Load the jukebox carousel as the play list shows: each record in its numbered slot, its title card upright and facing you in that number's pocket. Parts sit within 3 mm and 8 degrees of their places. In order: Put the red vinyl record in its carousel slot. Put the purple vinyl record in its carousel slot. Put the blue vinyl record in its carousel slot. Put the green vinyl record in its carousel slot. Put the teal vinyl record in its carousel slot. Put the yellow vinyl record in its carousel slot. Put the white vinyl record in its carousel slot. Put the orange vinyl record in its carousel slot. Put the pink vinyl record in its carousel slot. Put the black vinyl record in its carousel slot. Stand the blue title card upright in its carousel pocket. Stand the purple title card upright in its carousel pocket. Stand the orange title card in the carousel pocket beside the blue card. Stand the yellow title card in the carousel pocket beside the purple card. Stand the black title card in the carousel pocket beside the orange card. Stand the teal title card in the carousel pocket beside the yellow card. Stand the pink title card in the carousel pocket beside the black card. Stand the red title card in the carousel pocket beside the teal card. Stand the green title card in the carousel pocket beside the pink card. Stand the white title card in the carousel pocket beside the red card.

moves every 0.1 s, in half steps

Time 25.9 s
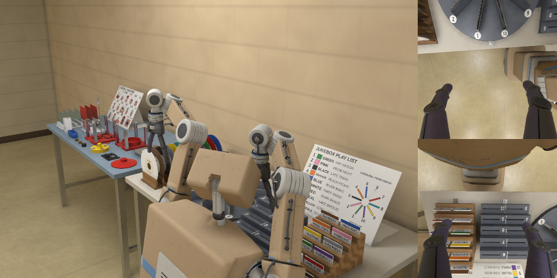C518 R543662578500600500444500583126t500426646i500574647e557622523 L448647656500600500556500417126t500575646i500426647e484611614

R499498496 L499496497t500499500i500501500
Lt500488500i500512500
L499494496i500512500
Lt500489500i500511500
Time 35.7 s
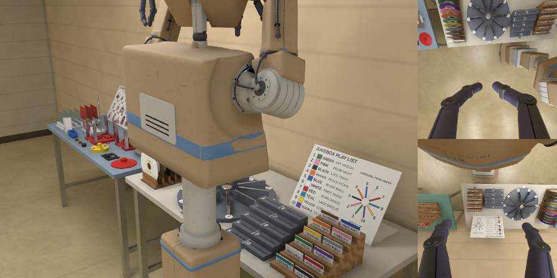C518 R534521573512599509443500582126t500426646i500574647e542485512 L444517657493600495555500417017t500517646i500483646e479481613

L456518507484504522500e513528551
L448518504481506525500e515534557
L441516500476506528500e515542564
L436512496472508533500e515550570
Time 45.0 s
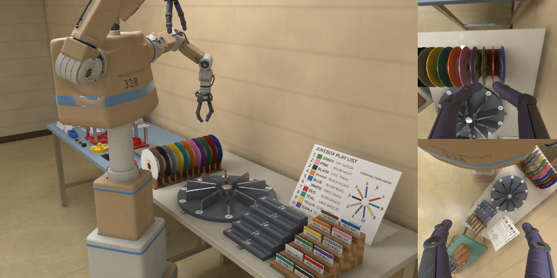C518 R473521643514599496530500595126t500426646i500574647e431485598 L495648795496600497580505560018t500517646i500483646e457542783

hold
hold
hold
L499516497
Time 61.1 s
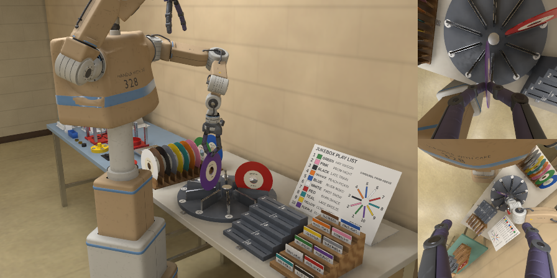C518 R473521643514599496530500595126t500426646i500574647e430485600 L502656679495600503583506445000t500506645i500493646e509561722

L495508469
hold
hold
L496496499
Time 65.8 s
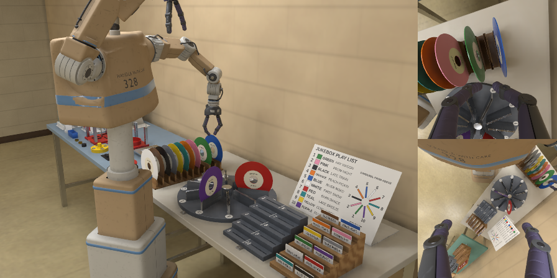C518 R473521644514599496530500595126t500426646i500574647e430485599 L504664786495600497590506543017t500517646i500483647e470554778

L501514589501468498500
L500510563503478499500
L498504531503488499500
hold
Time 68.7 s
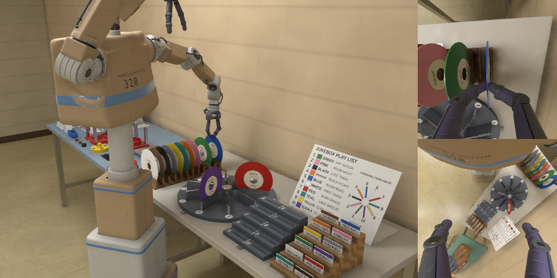C518 R473521644514599496530500595126t500426646i500574647e430485599 L506674800496600497581505559000t500507645i500495646e476564773

L497484497
L497470497
L494448498
L496430494500502500500
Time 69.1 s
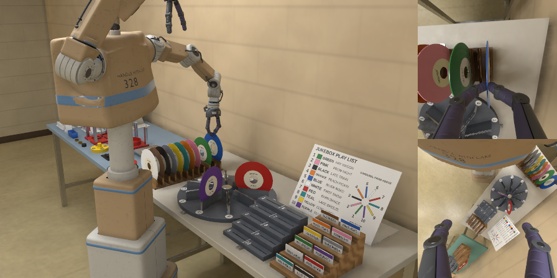C518 R473521644514599496530500595126t500426646i500574647e430485599 L506669800496600497581505559000t500507645i500495646e475560775

L505426472500512500500
L515432448499522502500
L524440428499530502500
L529446417499536502500
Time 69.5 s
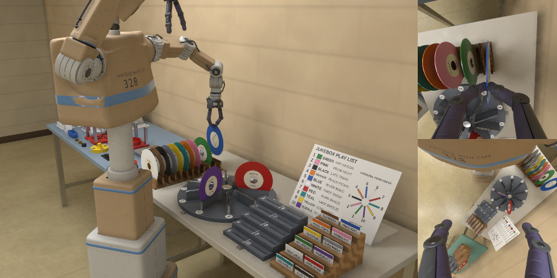C518 R473521644514599496530500595126t500426646i500574647e430485599 L509655792496600498588505547000t500507645i500495646e470552779

L530450413499538502500
L530456415499538502500
L532460414499540502500
L532462414500538500500
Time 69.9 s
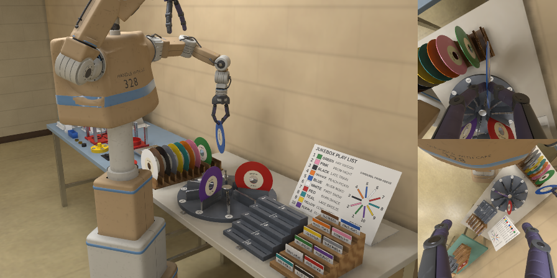C518 R473521644514599496530500595126t500426646i500574647e430485599 L516646774495600500598505521000t500507645i500495646e472550778

L530466415500538500500
L530470415497538501500
L532476416497538501500
L534484416499538502500
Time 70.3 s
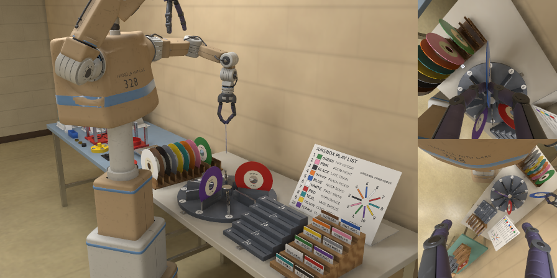C518 R473521644514599496530500595126t500426646i500574647e430485599 L523641757495600501600505494000t500507645i500495646e480550773

L534498416500538500500e562500453
L534512416500538500500e564498445
L534526421500536500500e562502438
L534536427500536500500
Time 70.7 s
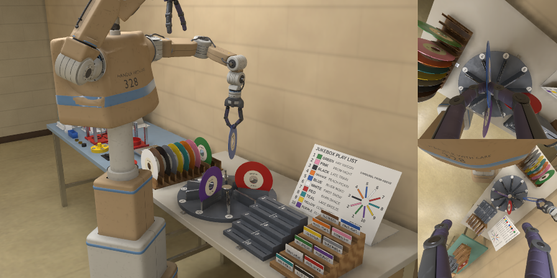C518 R473521643514599496530500595126t500426646i500574647e430485599 L530644740494600502594506468000t500507645i500495646e493550762

L533548431498538499500
L531554437498536499500
L525548449501528498500
L518536464501520498500
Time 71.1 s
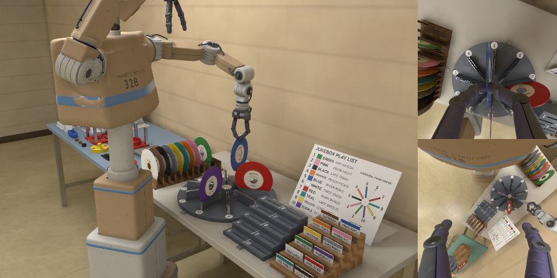C518 R473521644514599496530500595126t500426646i500574647e430485599 L537655728494600503584507445000t500507645i500495646e502556748

L507520479499512497500
hold
L496496499
hold
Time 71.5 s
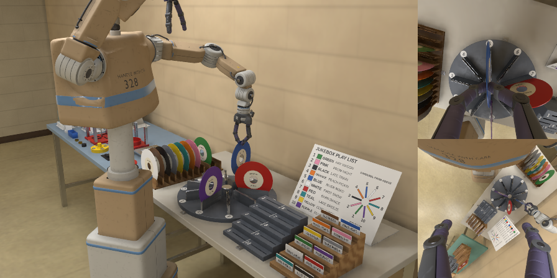C518 R473521644514599496530500595126t500426646i500574647e430485599 L539658725495600503580506441000t500507645i500495646e503557745

hold
hold
L499504497504500501500
L501514498503500503500
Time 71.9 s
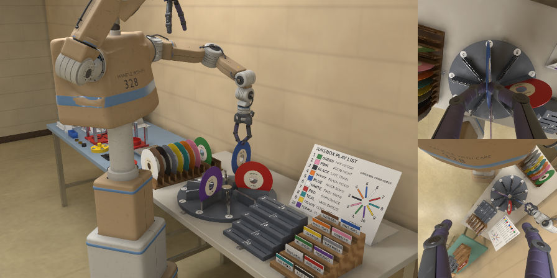C518 R473521644514599496530500595126t500426646i500574647e430485599 L539658725495600504581506441000t500507645i500495646e503558744

L498520499503500503500
L496522499
L496528499
L496532499
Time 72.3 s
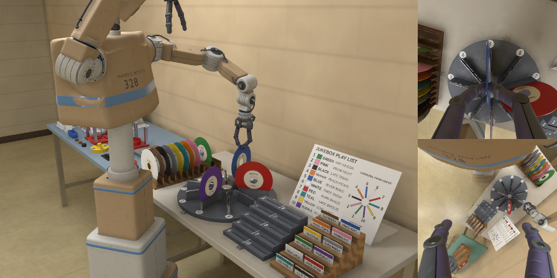C518 R473521644514599496530500595126t500426646i500574647e430485599 L539664725493600505580508441000t500507645i500495646e504561740

L496536501
L496532499
L496520499
hold
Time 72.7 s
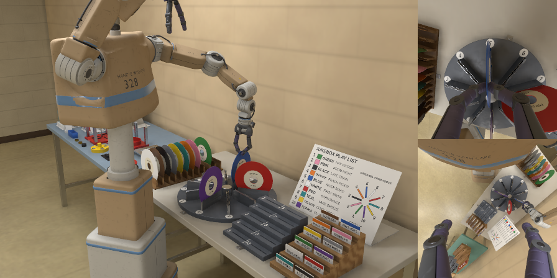C518 R473521644514599496530500595126t500426646i500574647e430485599 L539671725493600505580509441000t500507645i500495646e504566737

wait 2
Lt500492496i500512494
L496498499t500499500i500501500
Lt500502500i500498500
L496496499t500504500i500496500
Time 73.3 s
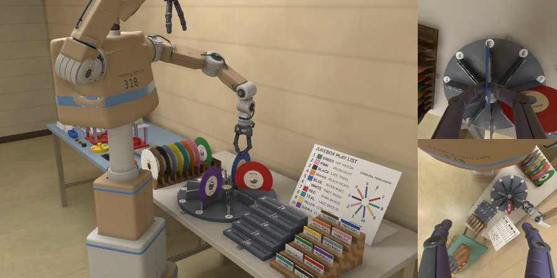C518 R473521644514599496530500595126t500426646i500574647e430485599 L539671725494600505580508441000t500509646i500492647e504566737

L496484499t500510500i500490499
L496470501500498500500t500510500i500490499
L489452509500494500500t500505500i500493500
L476440522500486500500
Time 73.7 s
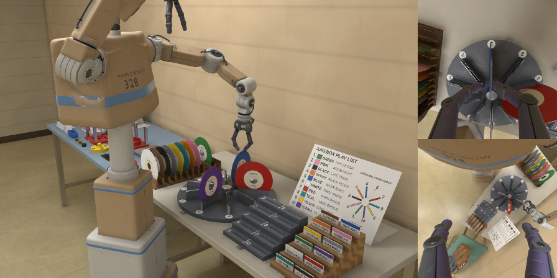C518 R473521644514599496530500595126t500426646i500574647e430485599 L538664727494600505582508443018t500518646i500483646e504563740

L462432544500476500500
L448434561500466500500
L443442570500462500500
L443450570500460500500
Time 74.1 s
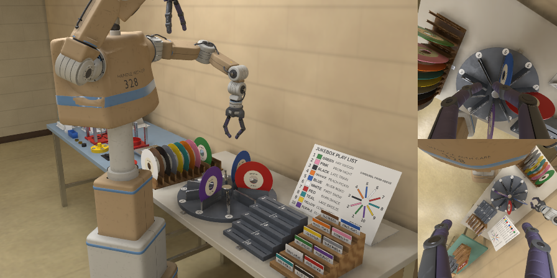C518 R473521644514599496530500595126t500426646i500574647e430485599 L529652740494600504593507465018t500517645i500483646e495555758

L444456568500460500500
L442462569499460502500
L441468571499462502500
L441476571500462500500
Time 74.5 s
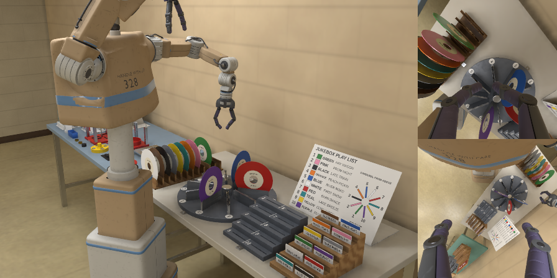C518 R473521644514599496530500595126t500426646i500574647e430485599 L517645754493600501599507492018t500517645i500483646e481551772

L440488573500460500500
L443500572500460500500
L443518572500462500500
L442534574500462500500
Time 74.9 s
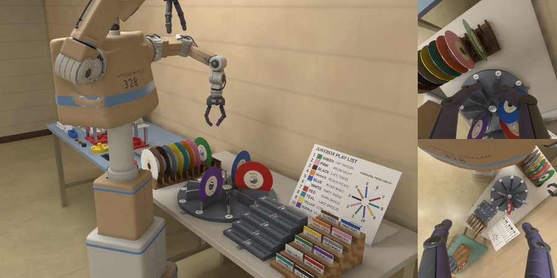C518 R473521644514599496530500595126t500426646i500574647e430485599 L506648770494600499598506520018t500517645i500483646e468549780

L442546574500460500500
L445550566501460498500
L446556562501462498500
L448558555501464498500
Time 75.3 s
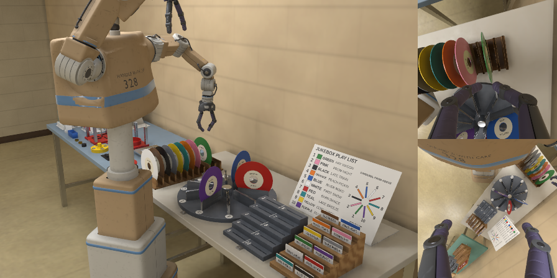C518 R473521644514599496530500595126t500426646i500574647e430485599 L495659784494600497588507547018t500517645i500483646e461549782

L461550542501470498500
L469540530501478496500
L482520515501488498500
hold
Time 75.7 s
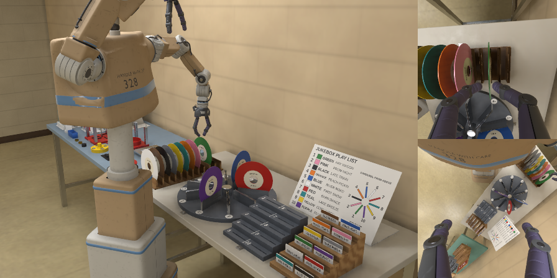C518 R473521644514599496530500595126t500426646i500574647e430485599 L490667790495600497581506558018t500517645i500483646e462551782

hold
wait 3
L499498497
hold
hold
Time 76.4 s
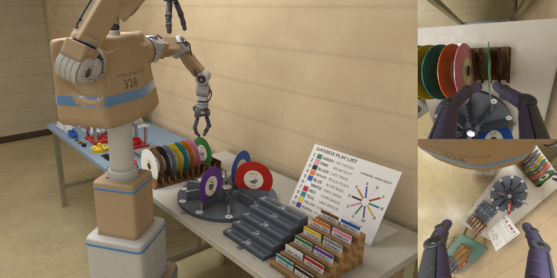C518 R473521644514599496530500595126t500426646i500574647e430485599 L491667789495600497581506558018t500517645i500483646e462551782

L498496499
hold
L498500499t500496500i500504500
L498512499501500498500
L499526497i500505500
L499528497t500496500i500505500
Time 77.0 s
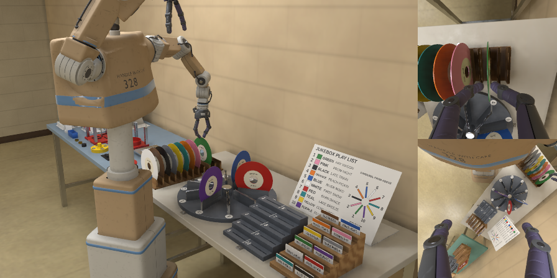C518 R473521644514599496530500595126t500426646i500574647e430485599 L491670790496600497581505558011t500514645i500486646e464553781

L499524497i500505500
L496510499501500498500t500496500i500505500
L496502499t500496501i500505500
Lt500496501i500505500
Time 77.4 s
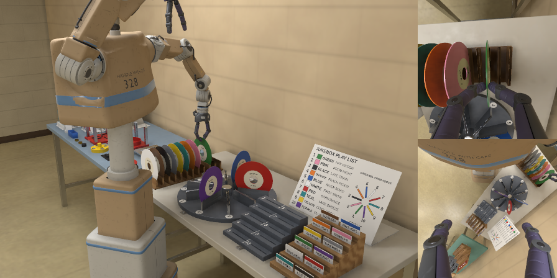C518 R473521644514599496530500595126t500426646i500574647e430485599 L491674790496600497581505558001t500509646i500492647e466555780

Lt500496500i500502500
Lt500495497i500508496
Lt500490494i500517491
Lt500485491i500524486
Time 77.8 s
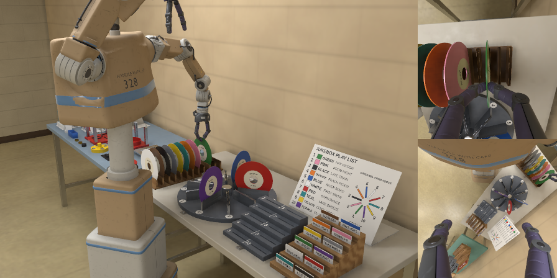C518 R473521644514599496530500595126t500426646i500574647e430485599 L491674790496600497581505558000t500507645i500494646e467555780

hold
L496492499
L496482499t500486493
L497470497
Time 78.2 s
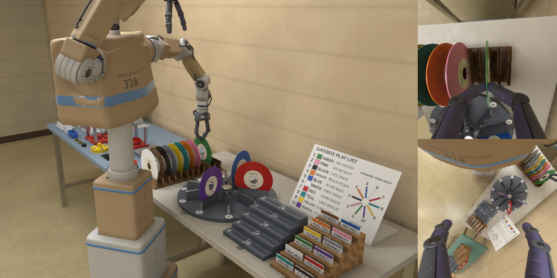C518 R473521644514599496530500595126t500426646i500574647e430485599 L491672790496600497581505558000t500507645i500494646e466554780

L499448497
L500428494500498500500
L511422472500488500500
L527426444500478500500
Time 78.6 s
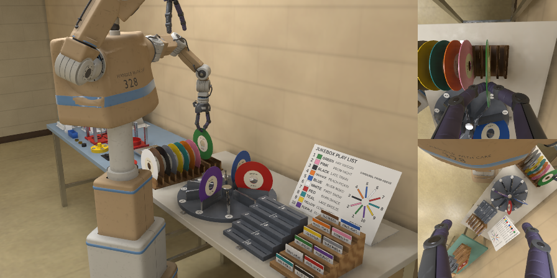C518 R473521644514599496530500595126t500426646i500574647e430485599 L493659786497600497578504563000t500507645i500494646e458548784

L538436422499472502500
L541442408497468501500
L541448400497464501500
L535456398499462502500
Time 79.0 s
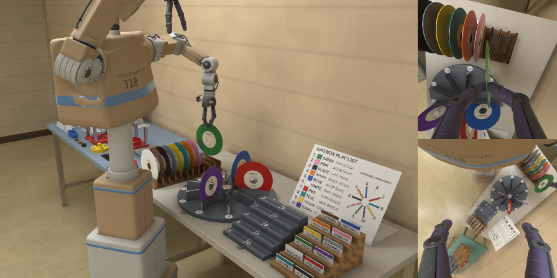C518 R473521643514599496530500595126t500426646i500574647e430485599 L501648767498600496561504579000t500507645i500494646e459547783

L530466396499460502500
L522474394498460499500
L511488390498462499500
L501502389497462501500
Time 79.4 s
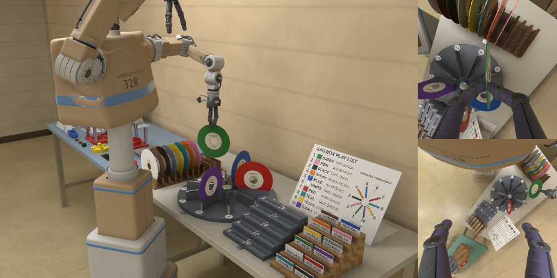C518 R473521644514599496530500595126t500426646i500574647e430485599 L506644745499600496537504593000t500507645i500494646e468549780

L486516388497462501500e564516466
L475526391497462501500
L470524391498462499500
L468520391498460499500
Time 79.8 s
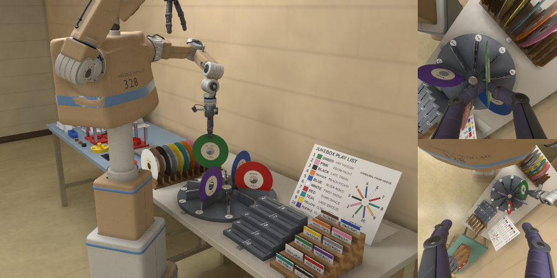C518 R473521644514599496530500595126t500426646i500574647e430485599 L501649723500600495510505599000t500507645i500494646e482554771

L471516389498460499500
L470516391497460501500
L465520390497460501500
L465524396497462501500
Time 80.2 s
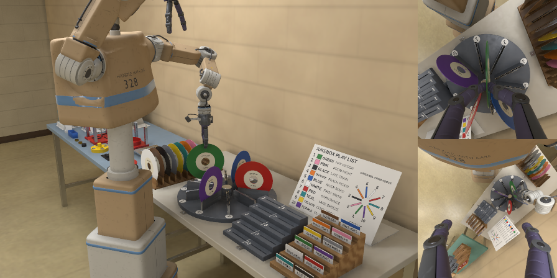C518 R473521643514599496530500595126t500426646i500574647e430485599 L495654700501600494482506598000t500507645i500494646e496562755

L466522417500470500500e541534419
L472518443500478500500e526524441
L482508471
L490502491498496499500
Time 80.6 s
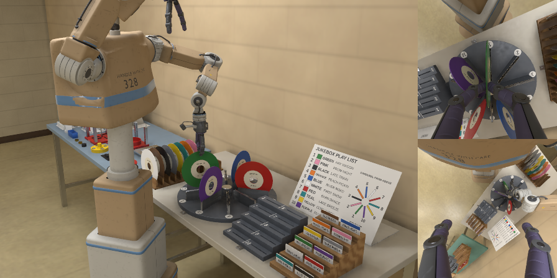C518 R473521643514599496530500595126t500426646i500574647e430485600 L491658690502600494470506595000t500507645i500494646e502568741

hold
L498496499
L499496497
L499504497
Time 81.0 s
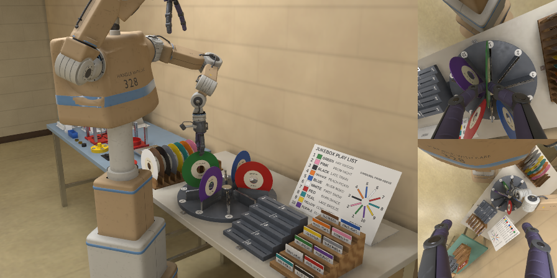C518 R473521644514599496530500595126t500426646i500574647e430485600 L491658690502600493469507595000t500507645i500494646e502568742

L500514500502500501500
L499520502
L497522501
L496528501
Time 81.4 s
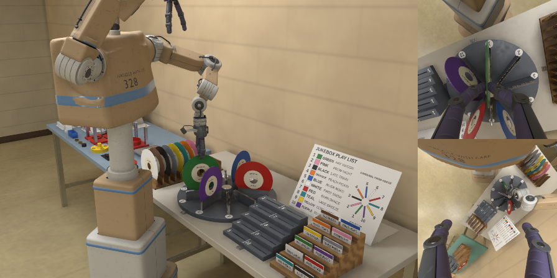C518 R473521644514599496530500595126t500426646i500574647e430485600 L491663691501600494469506595000t500507645i500494646e501570742

L496534499
L498536499
L498532499
L496518499
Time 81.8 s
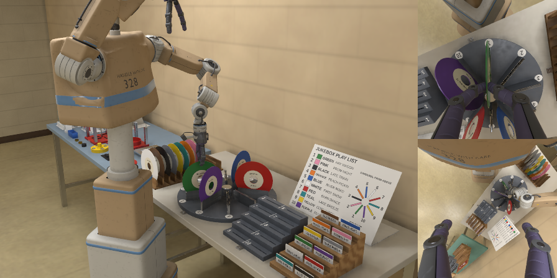C518 R473521644514599496530500595126t500426646i500574647e430485599 L491671691501600494469506595000t500507645i500494646e499575741

hold
hold
hold
L499498497t500493497i500512495
Lt500499500i500501500
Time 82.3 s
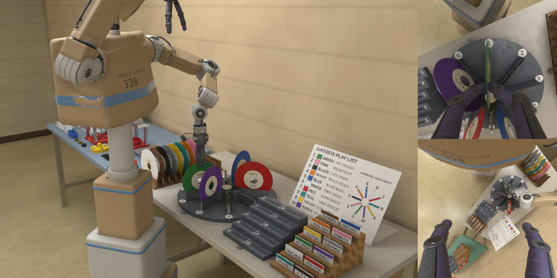C518 R473521644514599496530500595126t500426646i500574647e430485599 L491671691502600494469506595000t500507645i500494646e499575741

Lt500502500i500498500
L498496499t500504500i500496500
L498484499t500509500i500491500
L496468501t500509500i500491500
